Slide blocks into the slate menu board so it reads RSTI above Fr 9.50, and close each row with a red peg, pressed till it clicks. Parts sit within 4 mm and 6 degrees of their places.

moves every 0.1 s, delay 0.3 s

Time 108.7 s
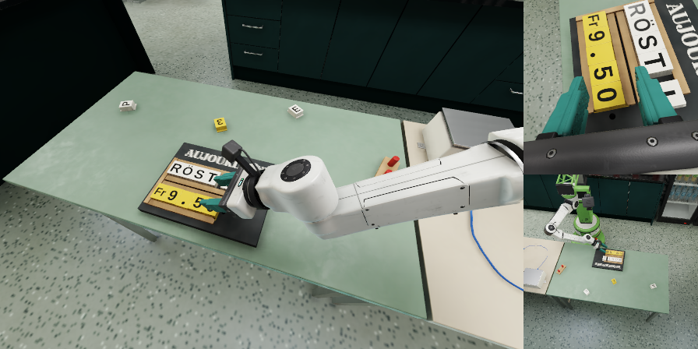C556 R476594302426559532540500592052e596526271 E510556

R559495519500522500500
R559496519500522499500
R559496518500522499500
R559498518499522499500e523500471
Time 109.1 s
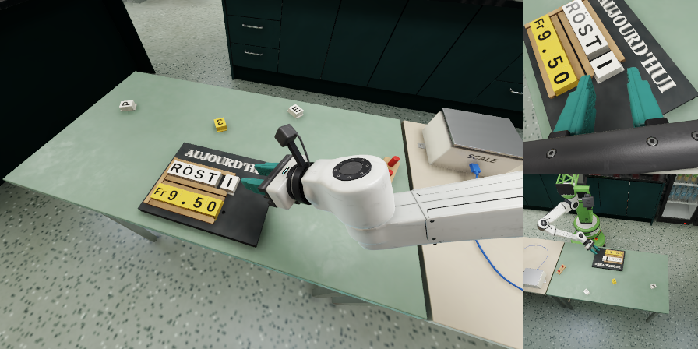C556 R504591311442560555569500572036e611524258 E510556

R560499518499522499500e521500472
R560499517500522499500e518499474
R561500517500522500500e515497476
R561501516499522500500e513497478
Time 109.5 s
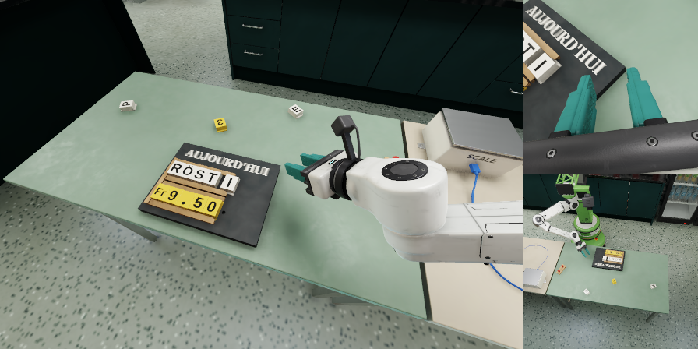C556 R529590319463561570589500546036e621523245 E510556

R561502516499522499500e510498482
R560503515500522499500e508500485
R561503515500522499500
R561505514499522500500
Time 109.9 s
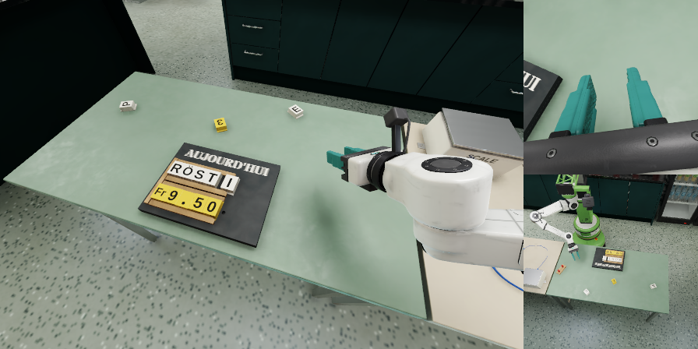C556 R555590326488562577599500516036e626522236 E510556

R560505514499522500500
R559507513500521500500
R553510511500519500500
R545514509499517500500
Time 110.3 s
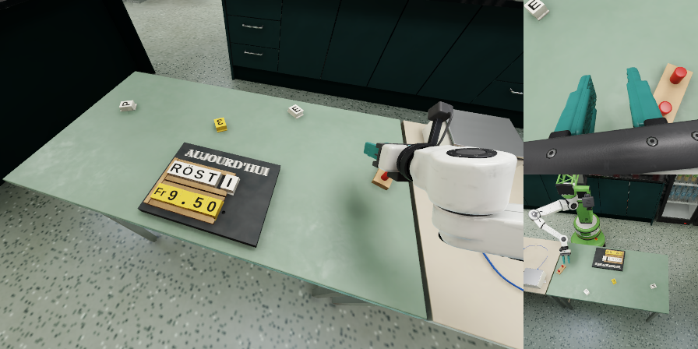C556 R581593332512563577599500484036e628522231 E510556

R528519506499511500500
R513521502500505499500
R503514500
R500505500
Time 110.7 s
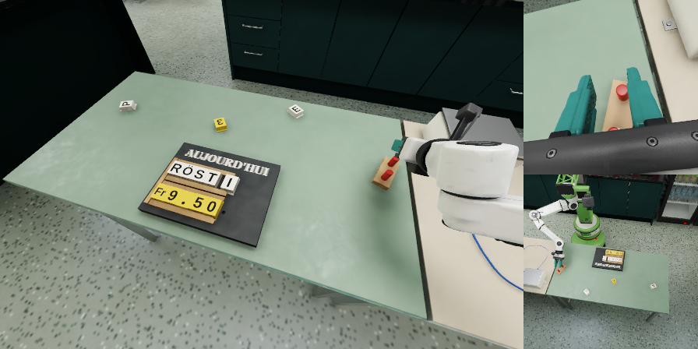C556 R597598335527564572594500465036e629526231 E510556

hold
hold
hold
R501506503
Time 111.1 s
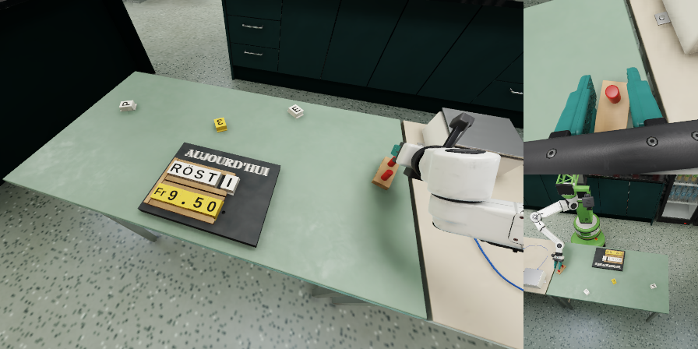C556 R598602335528563572593500464036e628530232 E510556

R501512506
R500515505
R500514503
R500509501
hold
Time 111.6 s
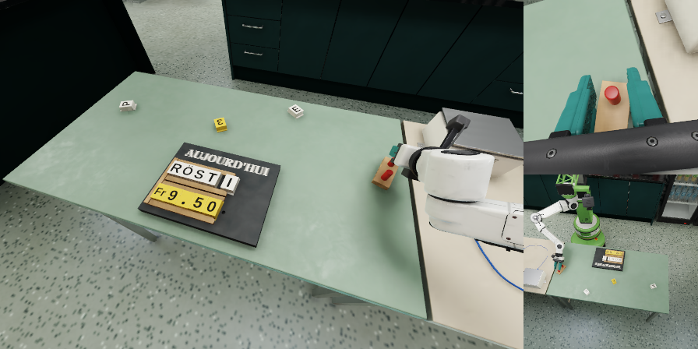C556 R598605337528563572593500464036e627533233 E510556

hold
R500500500500500500473
hold
hold
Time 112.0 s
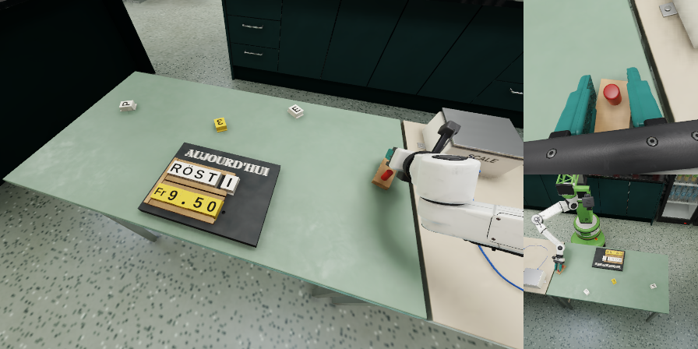C556 R598609337528563572593500464036e627535233 E510556

hold
hold
hold
hold
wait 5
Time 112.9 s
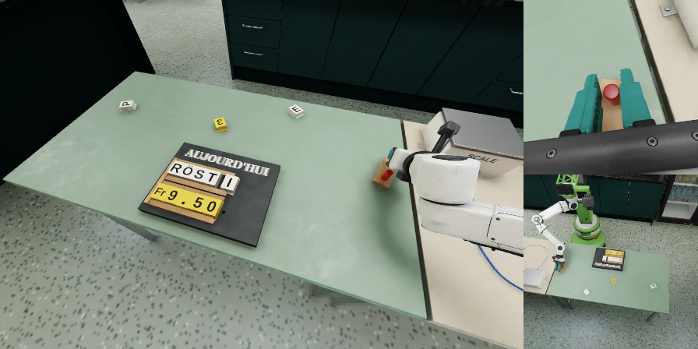C556 R598609337528563572593500464018e627535233 E510556

R500487499
R498474499
R489464498500498500500
R476463496500495500500
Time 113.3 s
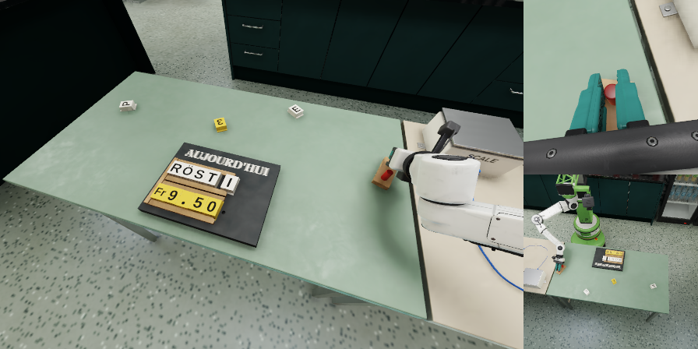C556 R598605337528563572593500464016e627534233 E510556

R459472493500491500500
R444484490500488500500
R437491489500487500500
R436493488500486500500
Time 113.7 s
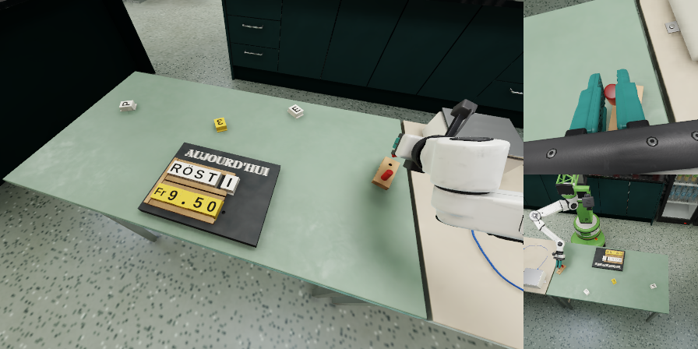C556 R588593335523563574596500471016e627523234 E510556

R435495489500486500500
R435496488500486500500
R434498488500486501500e480501529
R434499487500486501500e479503530
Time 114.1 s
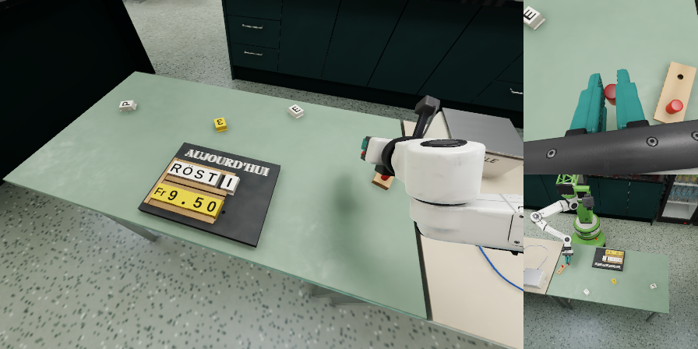C556 R557590330506563577600499493016e623523242 E510556

R435501487500486500500
R436502487500486500500
R435503488499486500500
R435503487499486500500
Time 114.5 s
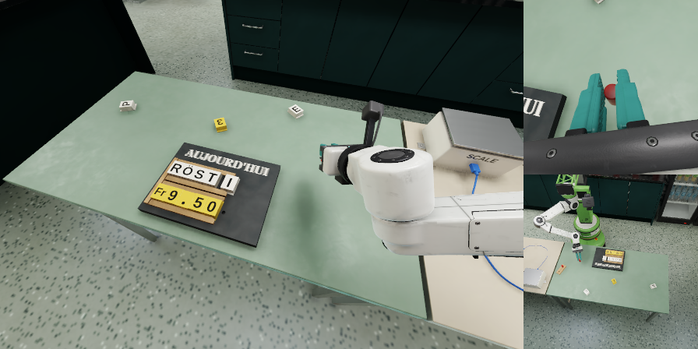C556 R533590325492563577599500511016e614525255 E510556

R435505487500486500500
R437506487500486500500
R443509488500487500500
R453513489500489501500
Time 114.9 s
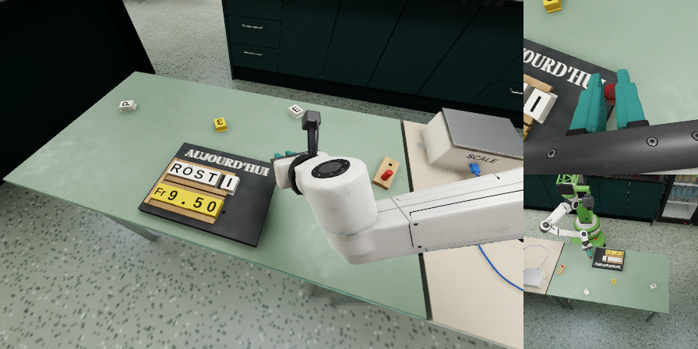C556 R502592319475564573594500533016e599528268 E510556

R470519493500493501500
R486520497
R496514499500499500500
hold
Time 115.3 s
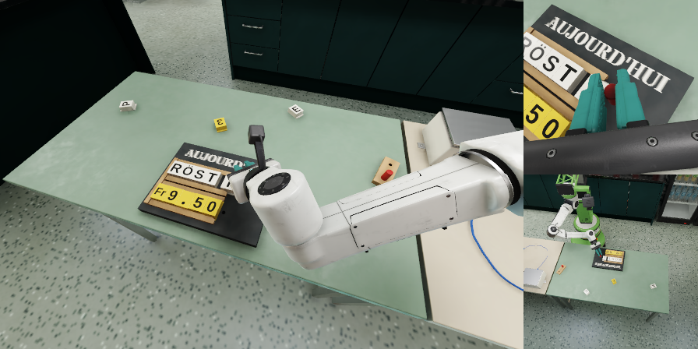C556 R485598315465564569589500545016e587535276 E510556

hold
hold
hold
R501505500
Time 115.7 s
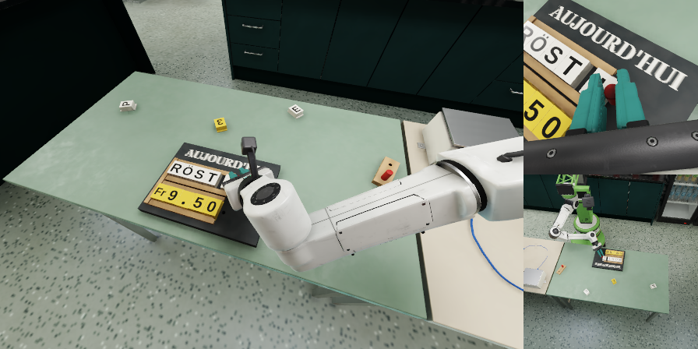C556 R485601315465564569589500546016e586538276 E510556

R500510500
R496508502
R492503502
R490500503
R491500503
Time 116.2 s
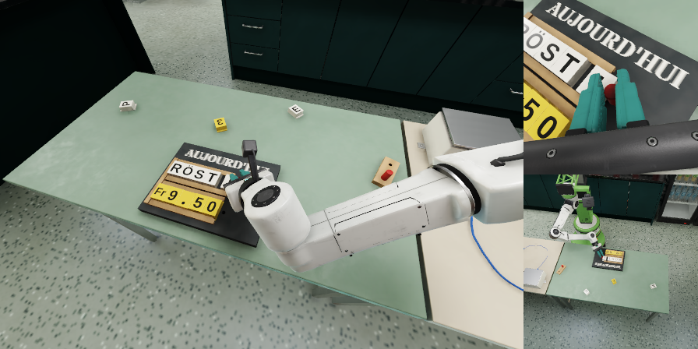C556 R484604316465564569589500546016e585540276 E510556

R494503502
R498505500
R500504500
hold
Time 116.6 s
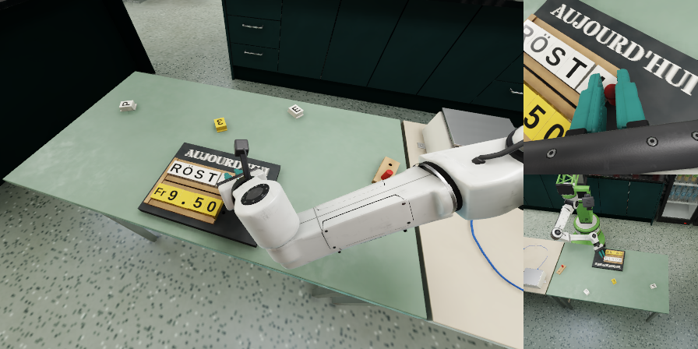C556 R481604317465564569589500546016e582541278 E510556

hold
R501504500
R501507500
R501509500
R501509500
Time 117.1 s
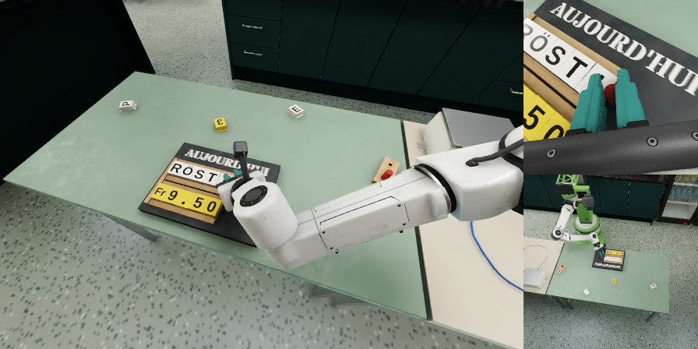C556 R480605317465563569589500546016e582542278 E510556

R501509500
R500505500
R501501500
R501498500
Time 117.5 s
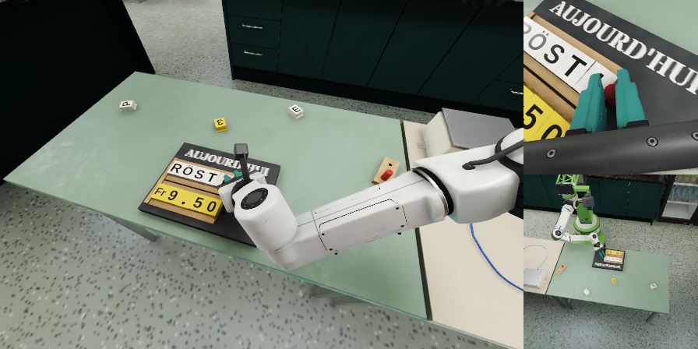C556 R480607317464563569589500546016e582544278 E510556

R501497500
hold
hold
R500498499501500500510
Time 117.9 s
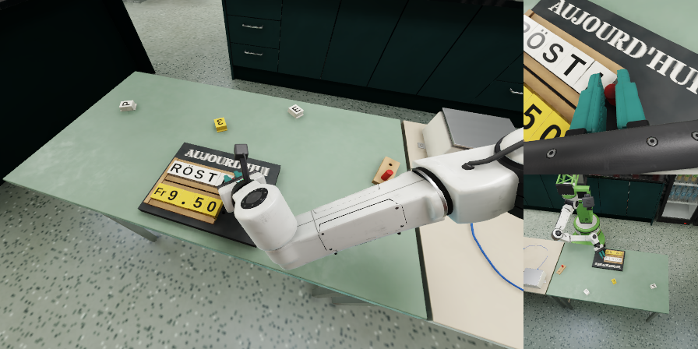C556 R480607317465564568589500546016e582543278 E510556

hold
hold
R501499500
hold
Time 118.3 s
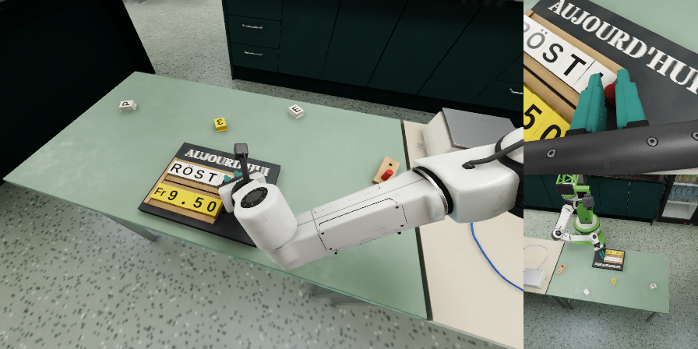C556 R480607317465563569589500546016e581543278 E510556

hold
hold
hold
hold
R501487500
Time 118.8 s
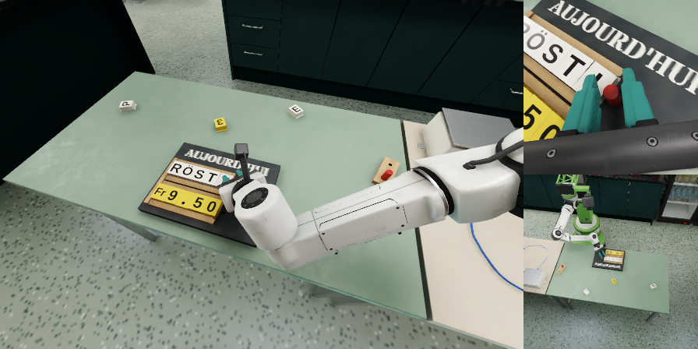C556 R481607317465563569589500546026e582543277 E510556

R504474500500501500510
R518468502500504500500
R534470505499508500500
R551478507499512500500
R561488508500514500500e537483478
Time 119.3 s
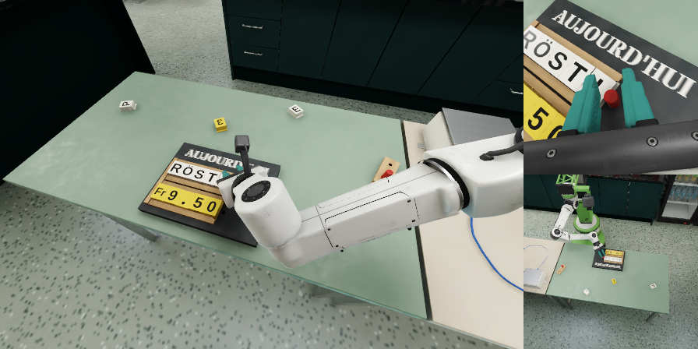C556 R484598317466563570590500544026e585536277 E510556

R567494508500514499500e540488473
R568495507500514499500e540489470
R568496506500515500500
R568498506500515500500
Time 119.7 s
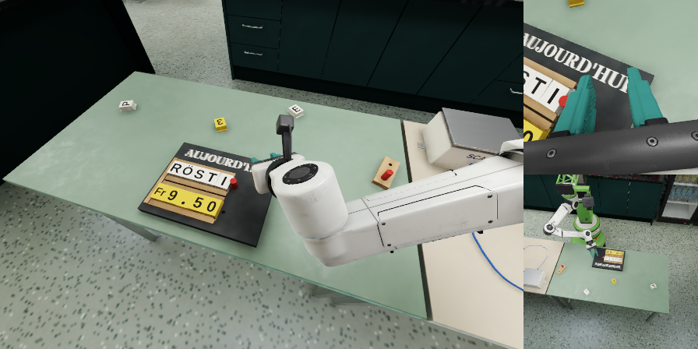C556 R512591321482564575597500523036e600528268 E510556

R568500505499515500500
R568500503499515500500
R568502502500515500500
R568503501500514499500
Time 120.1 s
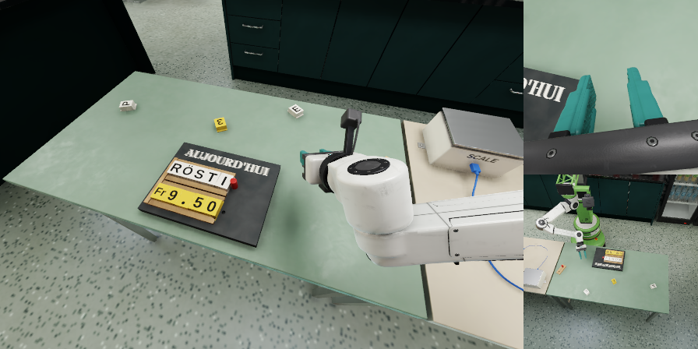C556 R537590323496564576600500505036e616525253 E510556

R568505500500514499500
R566506499500515500500
R560510499500514500500
R551514499500511500500
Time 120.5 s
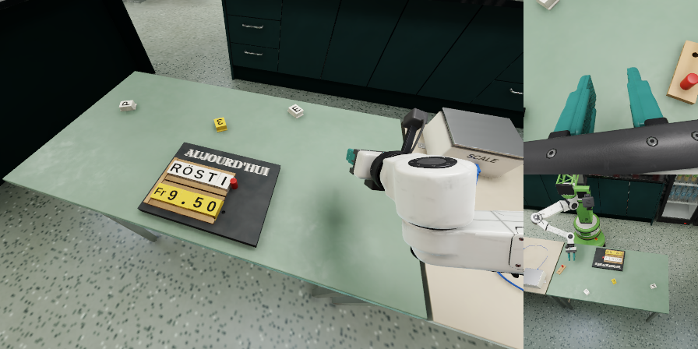C556 R566592323513565575599500483036e626523237 E510556

R533520499500507500500
R515522499
R504515499500501500500
R501505499
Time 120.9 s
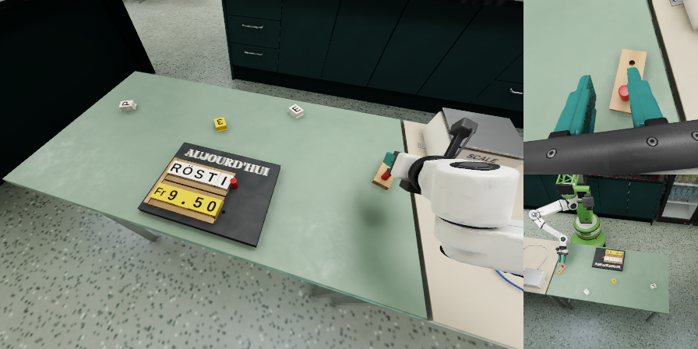C556 R588599323525565572595500467036e630527227 E510556

hold
hold
hold
hold
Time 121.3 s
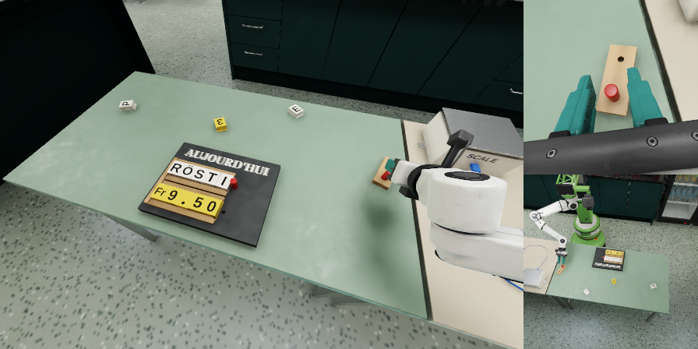C556 R589602323525565572594500467036e630530227 E510556

R500499501
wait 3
R500507504
R500513507
R499516506
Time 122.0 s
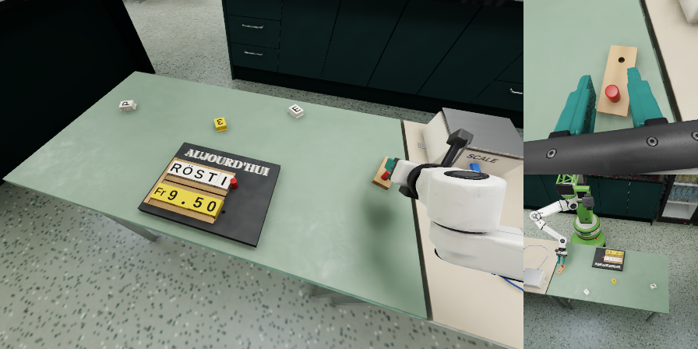C556 R589602323525565572594500467036e630530227 E510556

R500514502
R500509500
R500503500
hold
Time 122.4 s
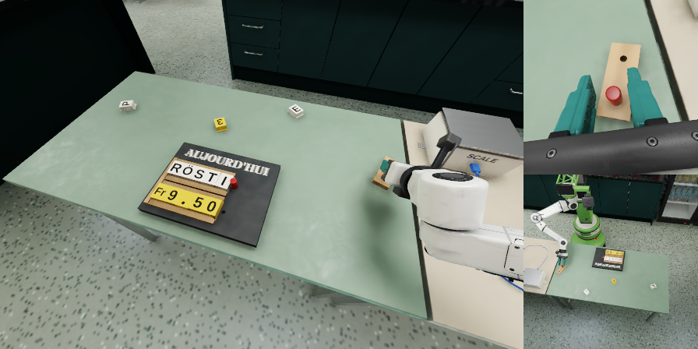C556 R589608325525565572594500467036e629535229 E510556

R500500500500500500473
hold
hold
hold
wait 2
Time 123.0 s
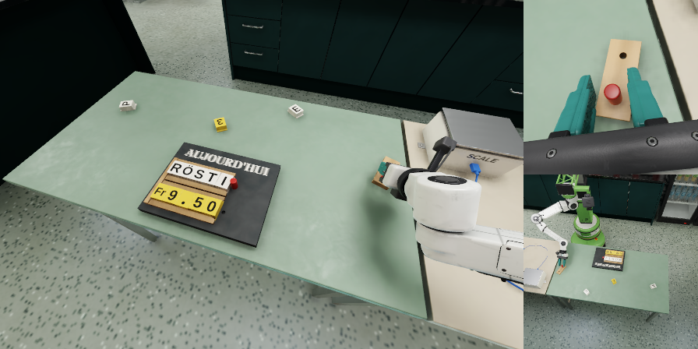C556 R589609325525565572594500467036e629536229 E510556

hold
hold
hold
hold
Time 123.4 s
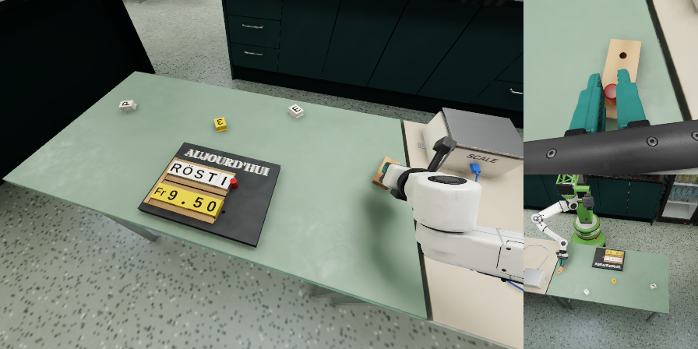C556 R589609325525565572594500467016e629536229 E510556

R500488500
R498476500
R491466501500498500500
R480463504500495500500
R464470507500491500500e493473517
R449482509500488500500
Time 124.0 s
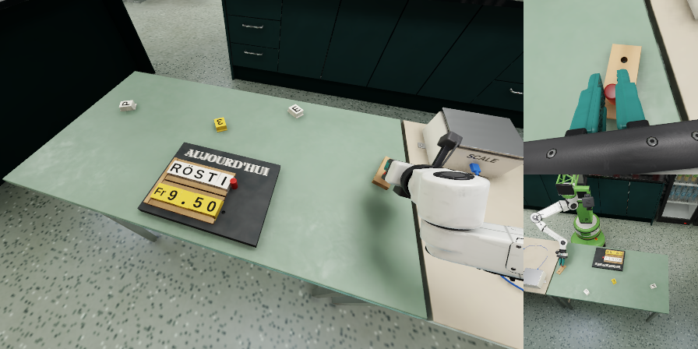C556 R588602325525565572594500467016e629529229 E510556

R441490507500486500500
R438494504500485500500
R437495501500485500500
R437496498500486500500
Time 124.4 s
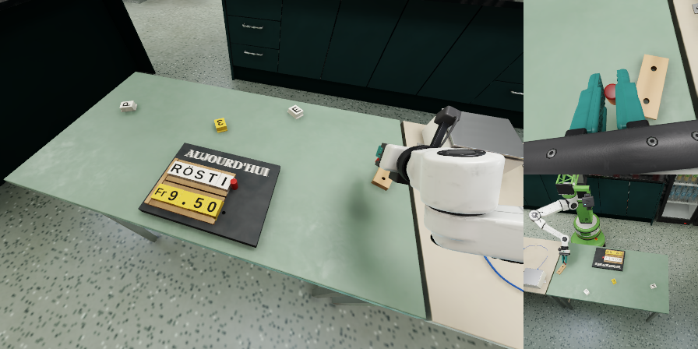C556 R571592328515565575598500481016e625523239 E510556

R437497493500487500500
R437498490500487500500
R438499487500486500500
R439500484500486500500
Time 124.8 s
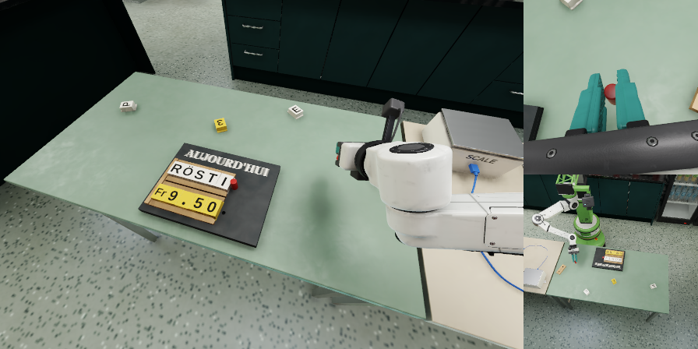C556 R541590328497565576600500504016e616523252 E510556

R440501481500487501500
R441502478500487501500
R443503474500487500500
R444504471500487500500
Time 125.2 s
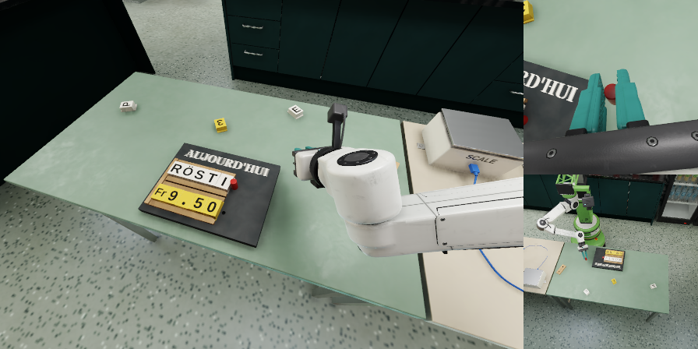C556 R518590322484565574598500522016e605526264 E510556

R446505468500486500500
R449507466500486500500
R456510469500488500500e467510517
R464514474500490500500e471513513
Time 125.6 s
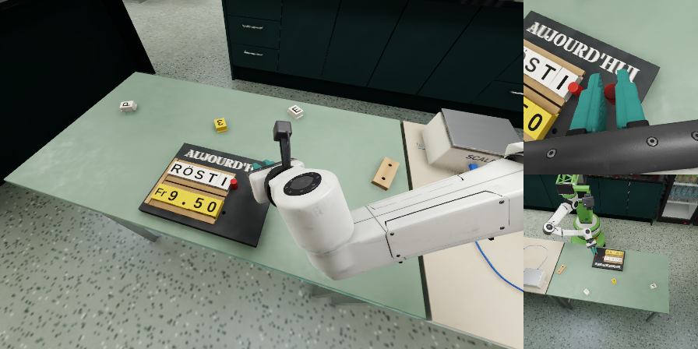C556 R494592311470565570592500540016e591531274 E510556

R478518483500494500500
R491519492
R498513498
hold
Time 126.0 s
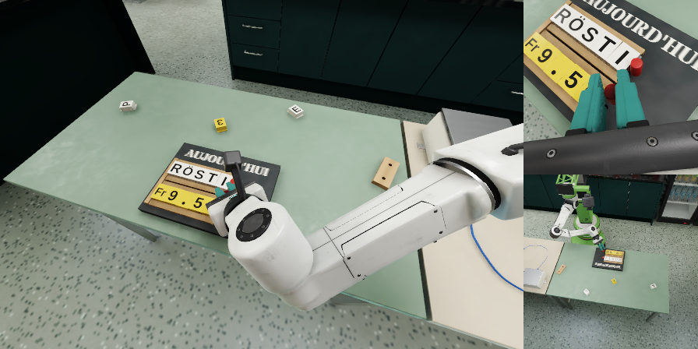C556 R476598298459565564584500555016e579537280 E510556

hold
hold
hold
R499506500
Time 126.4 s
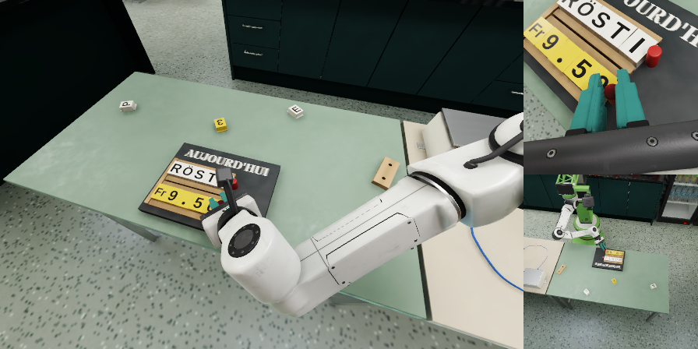C556 R475601298458565564584500555016e578540280 E510556

R499511500
R499512500
R500509500
hold
hold
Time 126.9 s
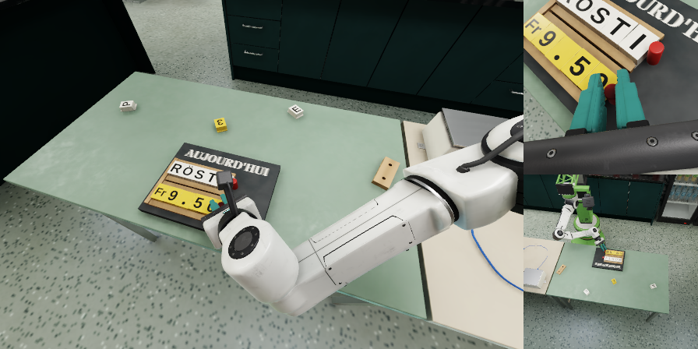C556 R475605298458565564584500555016e578542279 E510556

hold
R500504500
R500507500
R500509500
R501510500
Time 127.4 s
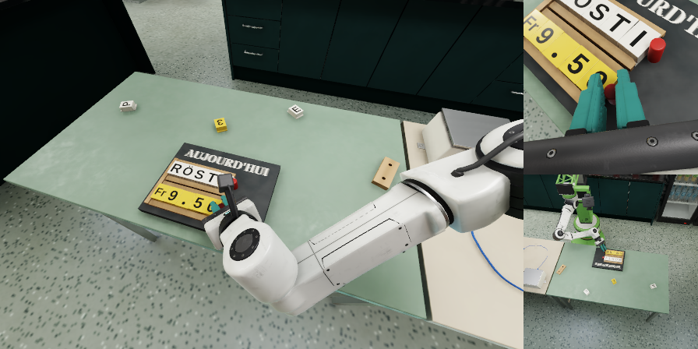C556 R475605298458564564584500555016e578543279 E510556

hold
hold
R501501500
R501498500
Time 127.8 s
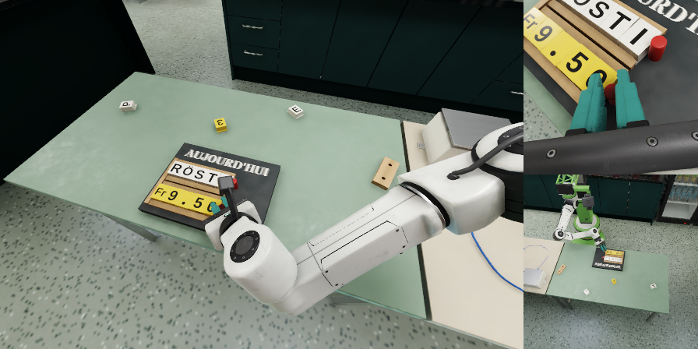C556 R475607298458564565584500555016e578545279 E510556

hold
hold
R500498500500500500510
hold
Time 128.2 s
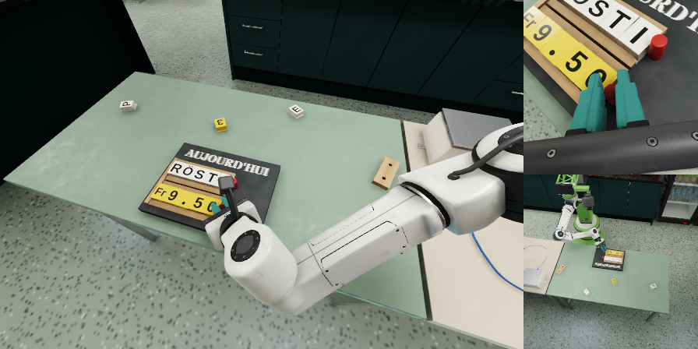C556 R475607298458565564584500555016e578544279 E510556

R501499500
R501500499
hold
hold
hold
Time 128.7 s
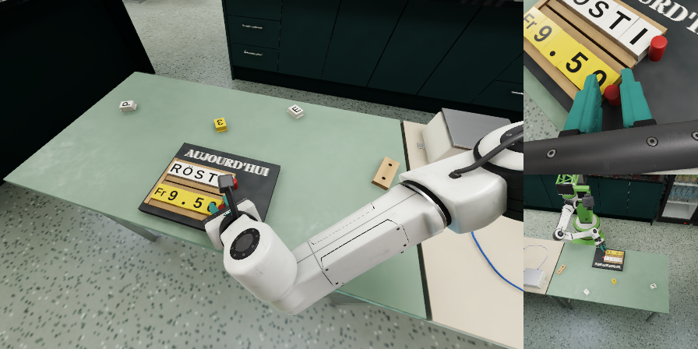C556 R475607298458565564584500555026e578544279 E510556

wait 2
R500489500
R500478499
R502467496
R504464494
R504475496e508495497
